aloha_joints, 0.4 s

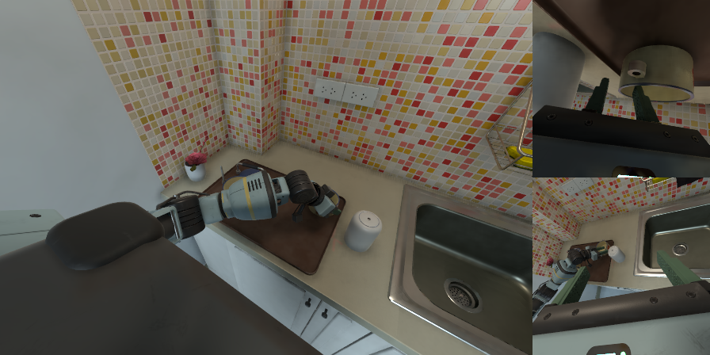R joints 37 99 26 141 102 -62 -128, 363 -269 1271, 73 36 -58, 28 -93 -24, 110. L joints 65 26 -56 87 42 -53 12, 625 78 879, 57 -43 -70, 60 80 0, 40. Torso joints 467. Base. Head 32 42. Camera 145 44 1392, 63 40 -67, 53 -85 0
[1.135, 0.448, -0.970, 1.517, 0.731, -0.920, 0.208, 0.36, 0.639, 1.729, 0.460, 2.469, 1.788, -1.087, -2.227, 1.00, 0.467, 0.000, 0.000, 0.000, 0.561, 0.732]

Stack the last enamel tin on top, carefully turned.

[1.145, 0.433, -1.000, 1.469, 0.730, -0.879, 0.207, 0.36, 0.643, 1.730, 0.463, 2.468, 1.792, -1.089, -2.227, 1.00, 0.466, 0.000, 0.000, 0.000, 0.560, 0.732]
